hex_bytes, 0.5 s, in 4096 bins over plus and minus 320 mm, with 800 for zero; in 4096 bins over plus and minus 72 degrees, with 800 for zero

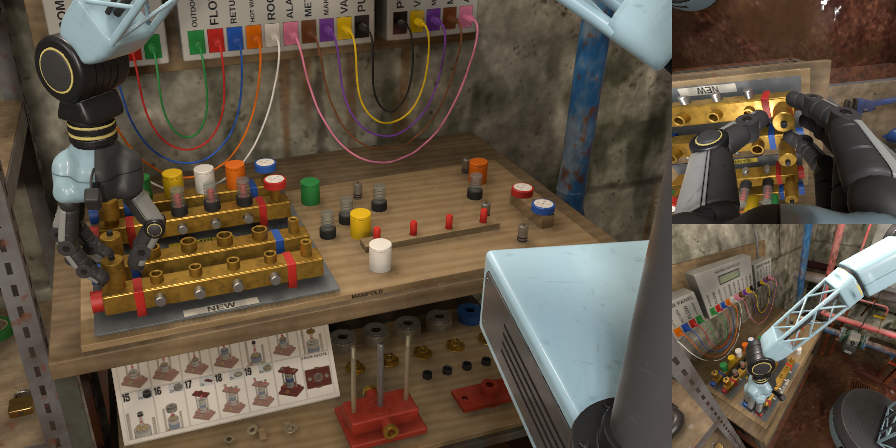R -324 517 859, -4 100 0, -99 -4 -16, 41, tips 0 -33 175, 30 11 178, 0 31 178, -30 10 178. Camera 630, -1 48 88, 100 2 0

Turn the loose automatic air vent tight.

7FD7F780280784B23CBBB800800800800800800800800800800800800
